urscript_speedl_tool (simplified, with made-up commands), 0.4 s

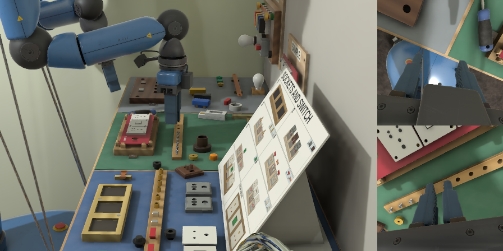R -36 454 1329, 0 100 0, 28 0 96, 14. L -206 434 1553, 26 97 0, 23 -6 -97, 54. Base. Camera 510, 0 34 94, 100 -1 0

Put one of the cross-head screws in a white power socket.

right: speedl(in_tool([-0.037, 0.018, 0.000, 0.01, 0.01, -0.60]), a=5)
right: rq_move(218)
left: speedl(in_tool([0.001, -0.011, 0.002, -0.01, 0.01, 0.53]), a=5)
left: rq_move(109)
set_base([0.000, 0.000, 0.000])
